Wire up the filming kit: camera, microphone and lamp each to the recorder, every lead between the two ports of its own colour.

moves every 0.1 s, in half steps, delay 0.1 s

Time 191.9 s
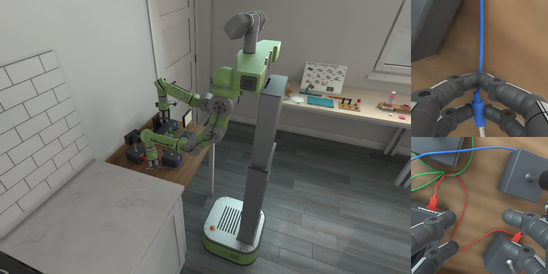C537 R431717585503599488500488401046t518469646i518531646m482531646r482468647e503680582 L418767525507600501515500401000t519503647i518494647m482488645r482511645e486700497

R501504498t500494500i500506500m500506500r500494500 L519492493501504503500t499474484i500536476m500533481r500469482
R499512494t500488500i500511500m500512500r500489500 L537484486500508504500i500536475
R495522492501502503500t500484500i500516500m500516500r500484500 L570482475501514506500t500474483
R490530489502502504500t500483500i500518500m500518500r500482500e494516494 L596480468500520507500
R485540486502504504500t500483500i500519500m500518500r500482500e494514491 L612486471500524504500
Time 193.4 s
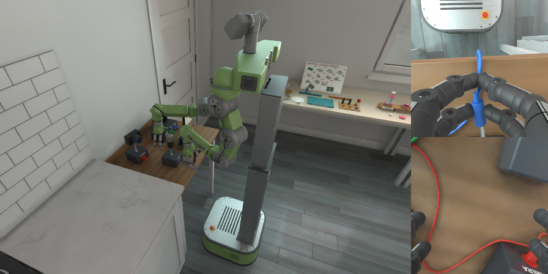C537 R419757573496600494495494400112t518436647i518564647m482563647r482437647e498685576 L476767533506600497456500410000t519504647i518494647m482488645r482511645e526706479

R511536490 L491508514
R511526493502498501500 L495502504
R509516496
R506506499
hold
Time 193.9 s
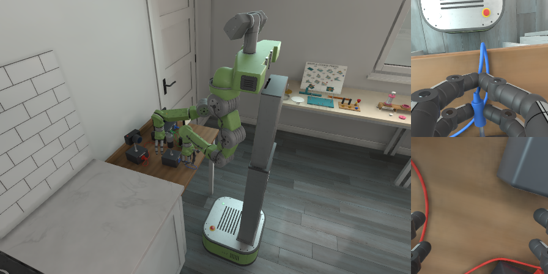C537 R421765571496600495497495400112t518436647i518564647m482563647r482437647e498685574 L474769536506600497453500412000t519504647i518494647m482488645r482511645e523707482

hold
hold
R506502499 L496500502
R511504497500502500500 L492500505
R515506495 L491500504498502499500
R514508497 L491498504
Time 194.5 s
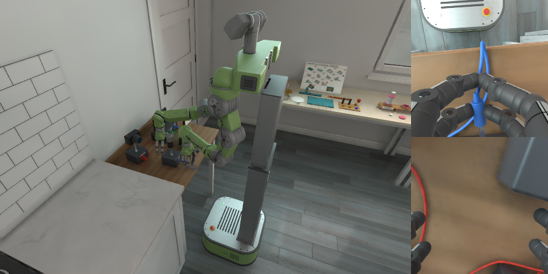C537 R422766571496600495496495400112t518436647i518564647m482563647r482437647e500687574 L473769536506600497453501412000t519504647i518494647m482488645r482511645e523707482

R511506497 L492498505
R511504497 L492500505
R508502498 L493500503
R511502497 L491498504
R511502497500500500500 L491498504
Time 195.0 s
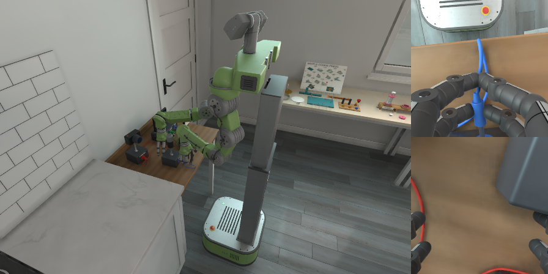C537 R423767570496600495496495400112t518436647i518564647m482563647r482437647e502689574 L470769537507600496453500412000t519504647i518494647m482488645r482511645e520707485

L493498503
R508502498 L497498501
L500498500
hold
hold
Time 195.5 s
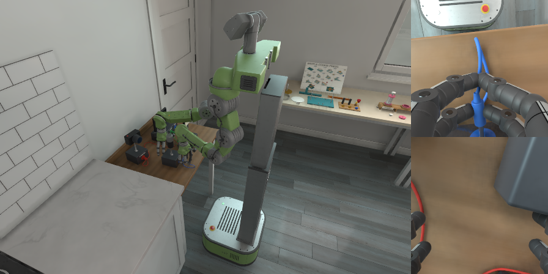C537 R424767570496600495495495400111t518436647i518563647m482563647r482437647e502689574 L468769538507600496453500412000t519504647i518494647m482488645r482511645e519707486

hold
Ri500502499
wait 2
Ri500503499 L499502502507496516500
L495502504513494527500
L490500505512494519500
L484496507
R508504498 L479494508
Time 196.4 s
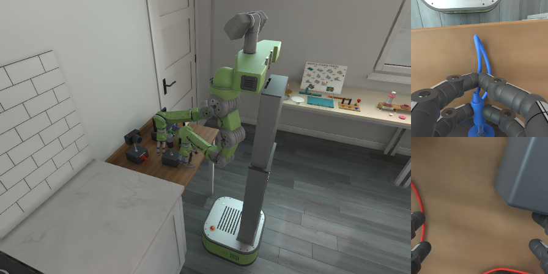C537 R424767570496600495494495400110t518436647i518563647m482563647r482437647e502689574 L467770538496600502456500410000t519504647i518494647m482488645r482510645e524708481

R510508499i500504499 L480496509501500503500
R514510497i500505499 L480494509
R515512495 L478494509
R518516495500496500500 L475494510
R519518493 L475492510
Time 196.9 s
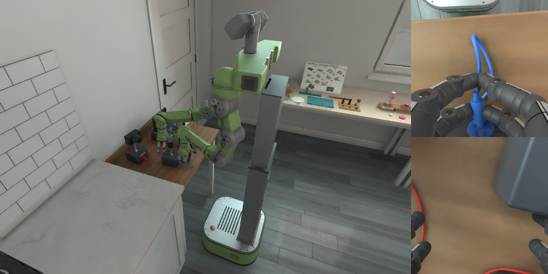C537 R424767570495600495493495400111t518436647i518563647m482563647r482437647e502689574 L465770539496600502456500410000t519504647i518494647m482487645r482510645e522708483

R519518493i500505499 L475492510t499474483
hold
hold
hold
hold
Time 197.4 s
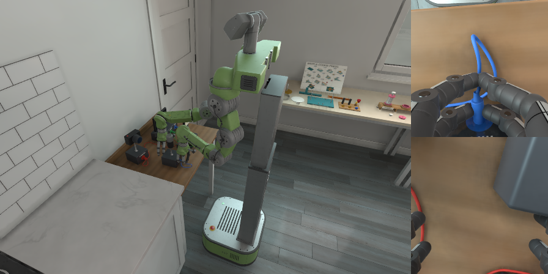C537 R424768570496600493493493401112t518436647i518565647m482563647r482437647e503690574 L463770540495600502456500410000t519504647i518494647m482488646r482510645e521708484

R513510494 L495496504
R509506496 L496498502500500500500
R503502499 L499498502
R500500500 L502500501500500500500
R500498500
Ri500502499 L503500499m500533480
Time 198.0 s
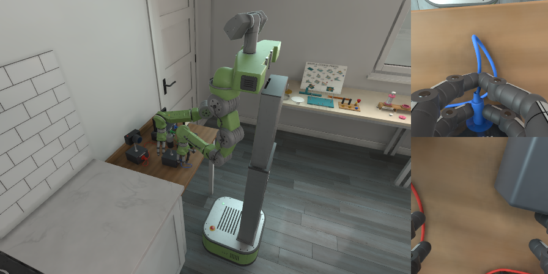C537 R424768570496600494494494400114t518436647i518566647m482563647r482437647e502689574 L463770540495600502456500410000t519504647i518494647m482488645r482511645e521708484

Ri500501499
R503500499
Ri500501499
Ri500501500
Ri500501500 Lt499475484i500535476m500533481r500470482
Ri500501500 Lt499488491i500521486m500520489r500482490
R503498499i500499500 Lt499516499i500490498m500493499r500509500
Lt500531500i500467500m500474501r500528502
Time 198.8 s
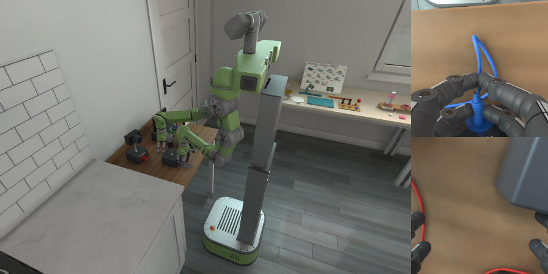C537 R424768570496600495495495400113t518436647i518566646m482563647r482437647e502689574 L463770540495600502456500410000t519504647i518494646m482488645r482511645e521708484

Lt500532501i500464502m500470501r500531502
Lt500524500m500476501
Lt500511500i500488500m500490500r500510500
Lt500504500
hold
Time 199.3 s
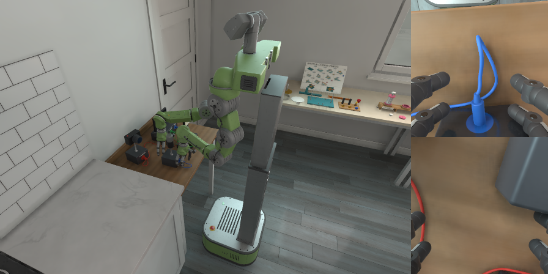C537 R423767570496600495495495400112t518436647i518564646m482563647r482437647e502689574 L463770540495600502456500410064t518540646i518460647m482459646r482541647e521708484

R499498502
R498496503i500499501
R495488504
R490476505499502502500
R478454517501506503500
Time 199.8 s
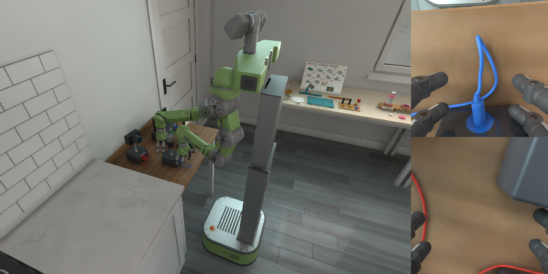C537 R422766571496600495495495400112t518436647i518564647m482563647r482437647e501688574 L463770540495600502456500410066t518541647i518459647m482459646r482541647e521708484

R471434527501508506500
R485408531501504503500
R508394533499498497500 L503498499
R518400528499494497500 L504494498
R519418522500494496500 L506490499
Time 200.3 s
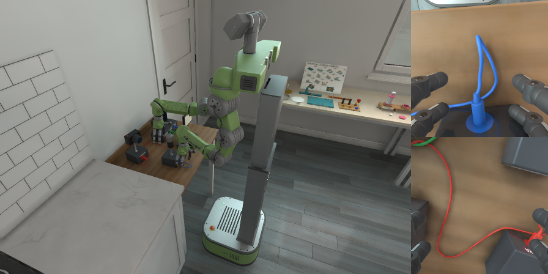C537 R419744578494600495493494400111t518436647i518564647m482563647r482437647e500686577 L463770540496600502456500410066t518541647i518459647m482459646r482541647e521708484

R515444514500494496500 L506480499
R507468507 L506472499
R505486503 L504470498
L508470498
L520456494498500499500
